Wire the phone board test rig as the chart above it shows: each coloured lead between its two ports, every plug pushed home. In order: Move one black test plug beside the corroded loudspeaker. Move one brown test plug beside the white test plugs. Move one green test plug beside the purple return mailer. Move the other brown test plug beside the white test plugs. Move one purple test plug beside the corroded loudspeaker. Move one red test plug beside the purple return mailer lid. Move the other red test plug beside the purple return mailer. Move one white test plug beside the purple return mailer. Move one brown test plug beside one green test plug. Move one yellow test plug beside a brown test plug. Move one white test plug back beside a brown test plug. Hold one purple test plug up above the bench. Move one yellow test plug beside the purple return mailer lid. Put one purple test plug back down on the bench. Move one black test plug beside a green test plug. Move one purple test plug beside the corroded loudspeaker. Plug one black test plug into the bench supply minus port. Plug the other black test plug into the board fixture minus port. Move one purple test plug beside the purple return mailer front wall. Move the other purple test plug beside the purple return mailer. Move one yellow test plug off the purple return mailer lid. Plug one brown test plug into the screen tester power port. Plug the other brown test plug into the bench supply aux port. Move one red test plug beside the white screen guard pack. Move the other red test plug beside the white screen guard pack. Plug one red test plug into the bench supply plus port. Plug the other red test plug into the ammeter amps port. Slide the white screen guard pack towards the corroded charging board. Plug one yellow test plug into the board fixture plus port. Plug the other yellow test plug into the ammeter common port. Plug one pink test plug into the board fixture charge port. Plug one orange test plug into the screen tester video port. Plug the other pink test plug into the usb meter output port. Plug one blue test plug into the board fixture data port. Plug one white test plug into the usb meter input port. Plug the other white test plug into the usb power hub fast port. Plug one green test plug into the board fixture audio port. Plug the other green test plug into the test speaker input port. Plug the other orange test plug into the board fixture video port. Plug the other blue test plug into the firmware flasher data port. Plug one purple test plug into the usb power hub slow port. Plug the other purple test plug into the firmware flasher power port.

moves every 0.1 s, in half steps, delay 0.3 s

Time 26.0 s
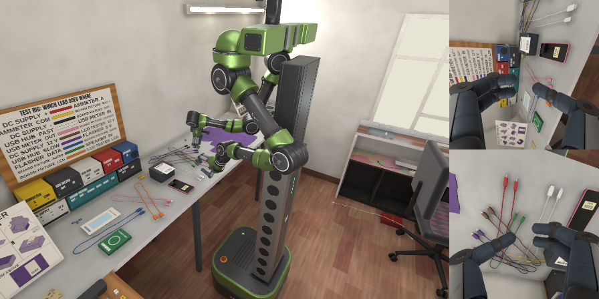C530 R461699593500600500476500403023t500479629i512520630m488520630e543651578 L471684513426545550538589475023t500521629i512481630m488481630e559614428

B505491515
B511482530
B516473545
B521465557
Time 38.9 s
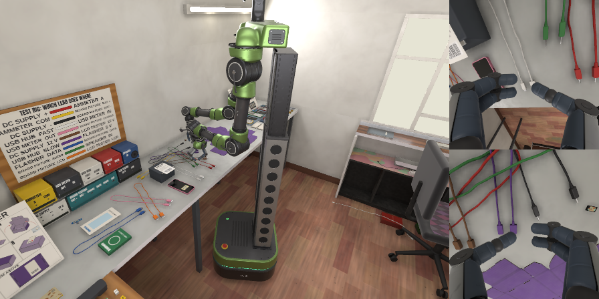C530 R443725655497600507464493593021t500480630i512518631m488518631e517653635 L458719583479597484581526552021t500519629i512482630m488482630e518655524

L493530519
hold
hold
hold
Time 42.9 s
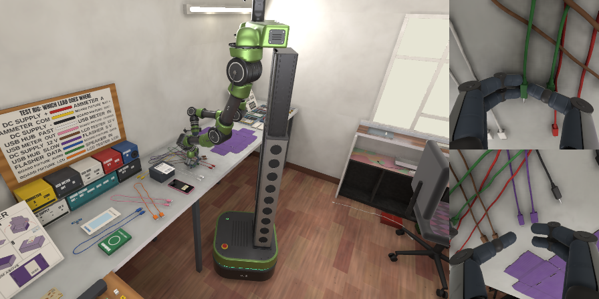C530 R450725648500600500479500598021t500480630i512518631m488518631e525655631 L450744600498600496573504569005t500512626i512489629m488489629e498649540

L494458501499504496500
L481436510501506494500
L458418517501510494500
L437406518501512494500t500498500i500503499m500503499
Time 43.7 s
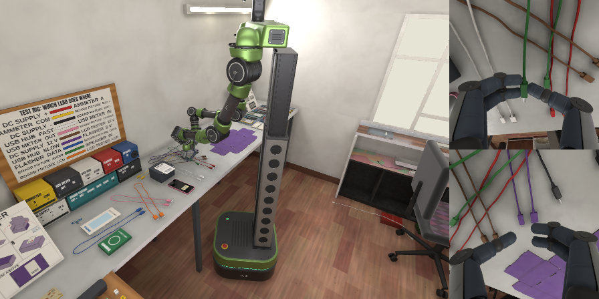C530 R450725648500600500479500598021t500480630i512518631m488518631e525655631 L445732601502600496576501565006t500512627i512489630m488489630e495647541

L384448489498518504500
L389452498499520506500
L399454505503522508500i500504498
L409454515505522511500t500495497i500505497m500505497
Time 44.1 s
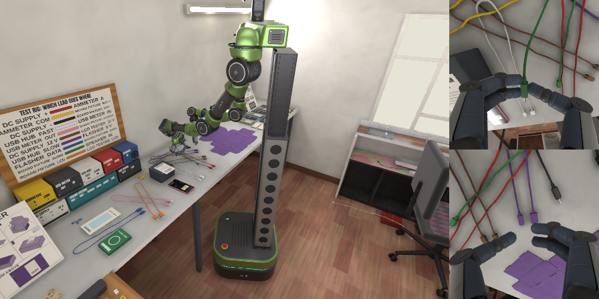C530 R450725648500600500479500598021t500480630i512518631m488518631e525655631 L426719601503600494582501557006t500512627i512489630m488490631e481640547

L422450528506524513500t500494497
L432446540510524517500t500495498
L444452547513522522500t500496499i500504498m500504498
L451468550517518524500t500497499
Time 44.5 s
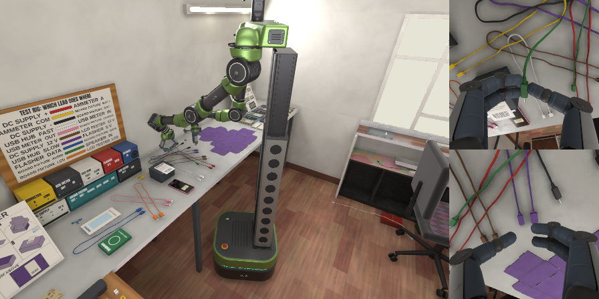C530 R450725648500600500479500598021t500480630i512518631m488518631e526655631 L409712602498600495588504547006t500512627i512489630m488490631e465626554

L456488545520512529500
L459504535522508531500
L469512522522504531500
L480512512519504525500
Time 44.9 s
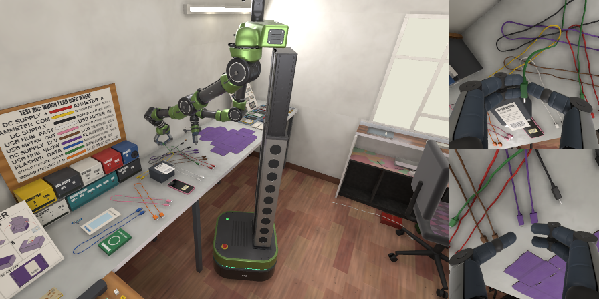C530 R450725648500600500479500598021t500480630i512518631m488518631e526655631 L400706609488599502592510537006t500512628i512490630m488490630e458615559

L491506505514502518500t500496498m500505498
Lm500504498
hold
hold
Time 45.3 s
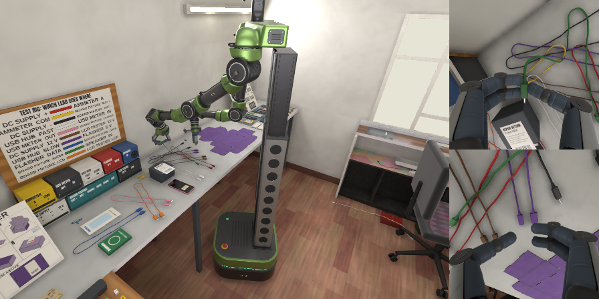C530 R450725648500600500479500598021t500480630i512518631m488518631e526655631 L393707615472595515591522536006t500512628i512490630m488490630e462620557

hold
hold
L502498496
hold
L503498494
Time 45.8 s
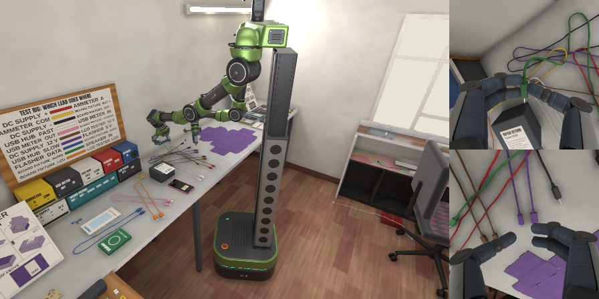C530 R450725648500600500479500598021t500480630i512518631m488518631e526655631 L393707615469593517590523536006t500512628i512490630m488490631e464623556

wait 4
R514500488m500501500
R526502473502500498500
R547506452504500499500
R563510435
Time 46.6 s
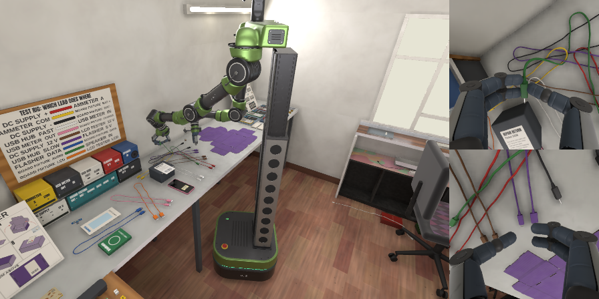C530 R450725648500600500479500598021t500480630i512518631m488518631e526655631 L393707615469593517590523536006t500512628i512490630m488490631e464624555

R574514427506500499500
R574516425
R560522441
R539526461502500500500
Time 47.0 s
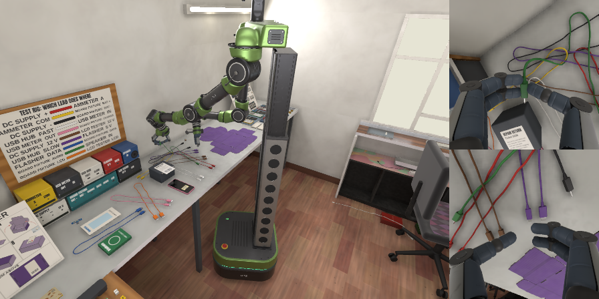C530 R456726642501600502479498598021t500480630i512518631m488519631e532655628 L393708615469594517590523536006t500512628i512490630m488490631e464624555

R521522478
hold
hold
hold
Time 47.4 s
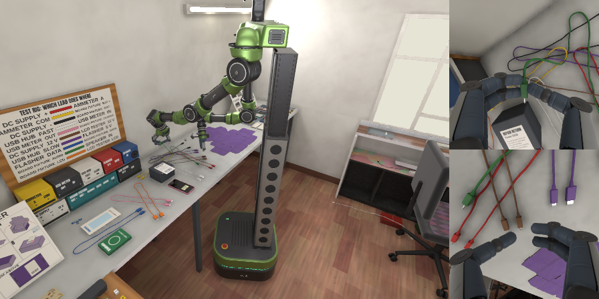C530 R466729632501600504479496598021t500480630i512518631m488519631e544654625 L393707615469593517590523536006t500512628i512490630m488490631e464624555

hold
hold
hold
hold
hold
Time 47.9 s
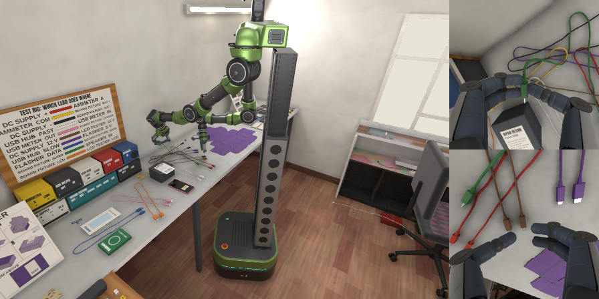C530 R467731631501600504479496598021t500480630i512518631m488519631e545654625 L393707615469593517590523536006t500512628i512490630m488490631e464624555

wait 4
R498514500500496500500
R496532499500494500500
R494546499500492500500
R496552499500492500500
R498548500
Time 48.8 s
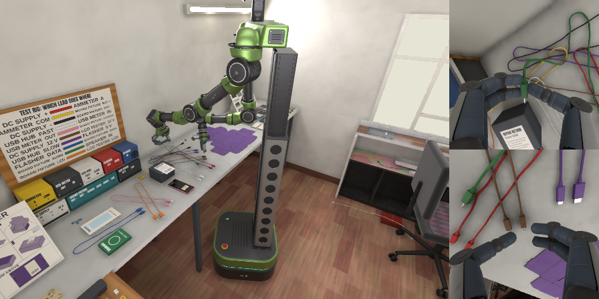C530 R467731631501600504479496598021t500480630i512518631m488519631e544654625 L393707615469593517590523536006t500512628i512490630m488490631e464624555

R500542498
R502534498
R502526498
hold
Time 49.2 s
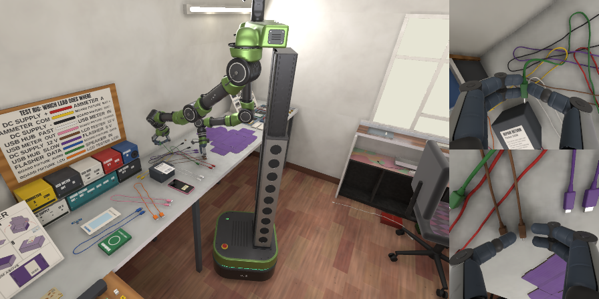C530 R466739631501600504474496597021t500480630i512518631m488519631e540655626 L393707615469593517590523536006t500512628i512490630m488490631e464624555

R502512500
Rt500498503i500501500 L500498498
Rt500497503i500501500
hold
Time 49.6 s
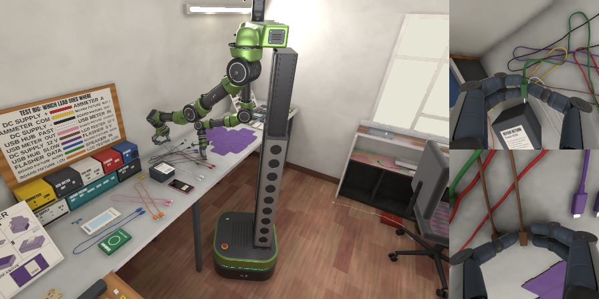C530 R466743631501600504474497596020t500482628i512518631m488519631e539655627 L393707614469593517590523536006t500512628i512490630m488490631e464623555

Rt500496504
hold
Rt500502503i500495500m500495500
Rt500502502
Rt500502502m500495500
Rt500503502i500495500m500495500
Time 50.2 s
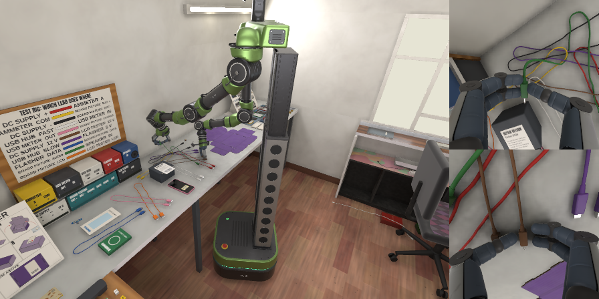C530 R466743631501600503474497596020t500482627i512519631m488519631e539655627 L393707614469593517590523536006t500512628i512490630m488490631e464623555

Ri500495500m500495500
Rt500502502i500495500m500495500
Rt500498502i500501500m500499500
Rt500501500i500499499m500498499
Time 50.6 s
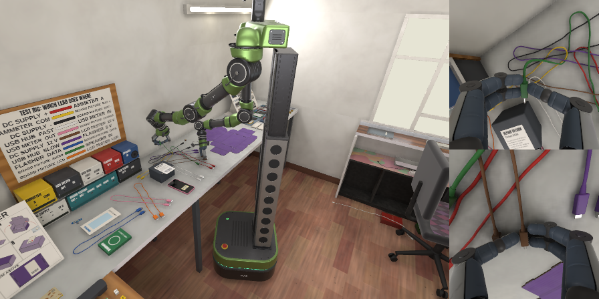C530 R466743631500600503474497596010t500485627i512513630m488513631e539655627 L393707614469593517590523536006t500512628i512490630m488490631e464623555

Rt500504498i500497497m500496497
Rt500506498i500495497m500495497
Ri500495498
Rt500504499
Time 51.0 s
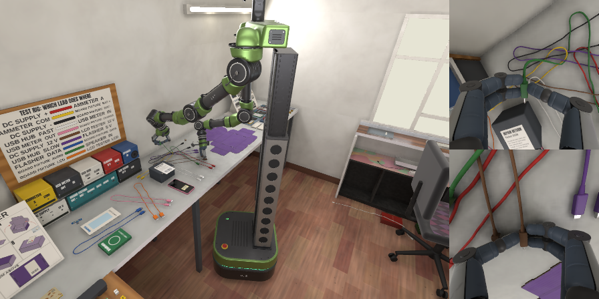C530 R466743631500600504474497596009t500486627i512512630m488511630e539655627 L393707614469593517590523536006t500512628i512490630m488490631e464623555

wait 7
R502494500
R502480498
R498456498
R491430495t500504499m500497499
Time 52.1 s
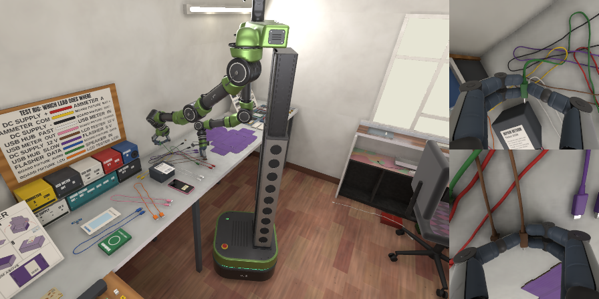C530 R466744631500600504474496596007t500487626i512511629m488511629e539655627 L393707614469593517590523536006t500512628i512490630m488490631e464623555

R481404493500504500500t500503500i500497499
R471388492500512500500t500503499
R463380487500524500500t500504498i500496498m500496498
R459380477500534500500t500505497i500495497
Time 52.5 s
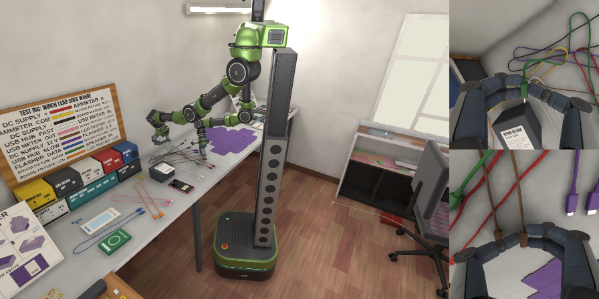C530 R465738631501600504474496596007t500486627i512511630m488511630e540655626 L392707615469594517590523536006t500512628i512490630m488490631e464624555

R466392449500546500500
R480410421500554500500t500506497i500494497m500495497
R491436394500558500500
R498460377500560500500m500495498
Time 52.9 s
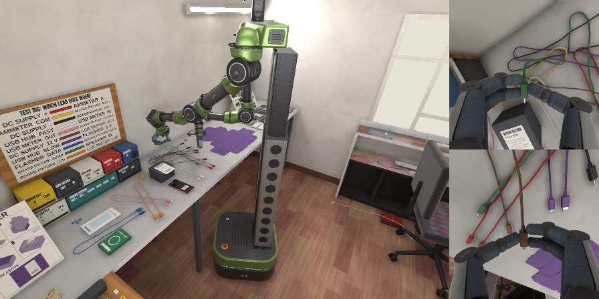C530 R459720629501600504484496599007t500487627i512511630m488511630e541655627 L393707614469594517590523536006t500512628i512490630m488490631e464624555

R499484369498558500500
R499504367498556500500
R493522368498552502500
R489536369498548502500
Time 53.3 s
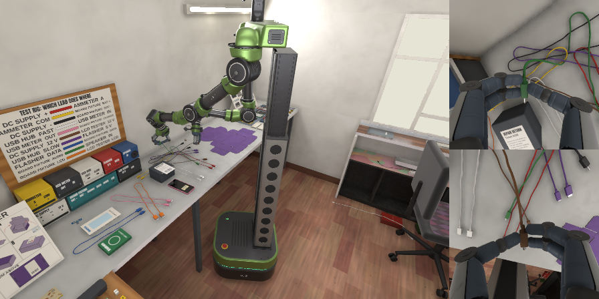C530 R456708617502600505511495599006t500487627i512511630m488511630e544654628 L393707615469594517590523536006t500512628i512490630m488490631e464624555

R484550375498542504500
R483560379498538502500
R482570387500534502500
R482580393500530502500
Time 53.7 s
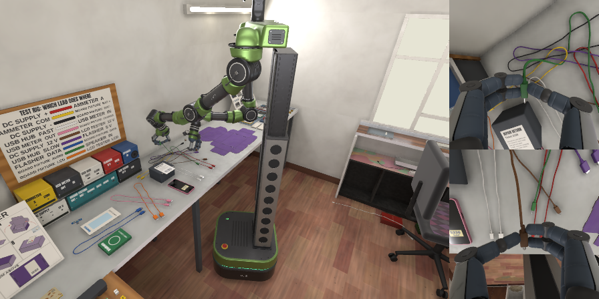C530 R455710594505600504544495590006t500487627i512511630m488511630e544654632 L393707614469593517590523536006t500512628i512490630m488490631e464624555

R484592405500524502500
R488600418498518502500
R496600437
R503592458500506502500
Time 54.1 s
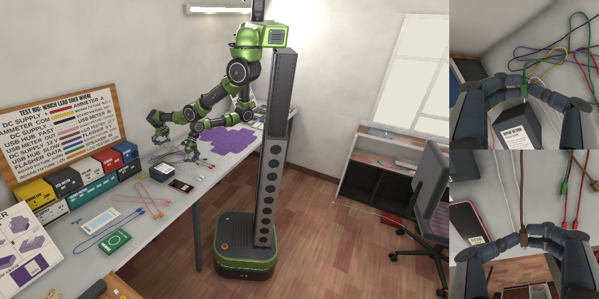C530 R452720575505600503561495579006t500487627i512511630m488511630e535655630 L393707614469593517590523536006t500512628i512490630m488490631e464624555

R507574477
R505554491500502502500
R502532496
Rt500503499i500496498m500497498
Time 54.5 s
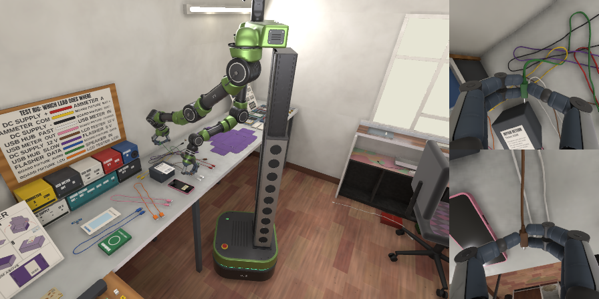C530 R451736563505600502567495574006t500487627i512511630m488511630e527655624 L393707614469593517590523536006t500512628i512490630m488490631e464624555

Rm500496498
hold
Rt500504498
Rt500505498i500495498m500495498
